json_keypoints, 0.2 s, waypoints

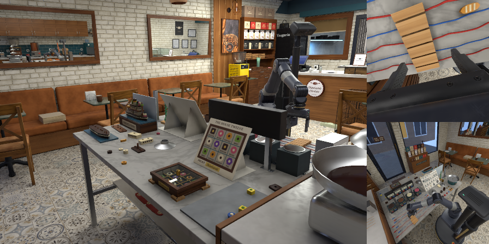R 409 463 98, 1 1 -100, 6 -100 -1, 96. Base. Camera 1850 1230 561, -58 -77 -26, -79 61 -3
{"arm": {"points": [408.0, 461.7, 218.3, 405.2, 520.4, 98.7, 412.2, 405.0, 97.8]}, "base": [0.0, 0.0, 0.000]}

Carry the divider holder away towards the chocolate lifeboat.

{"arm": {"points": [394.3, 443.4, 245.4, 391.1, 501.7, 125.7, 398.1, 386.2, 125.2]}}
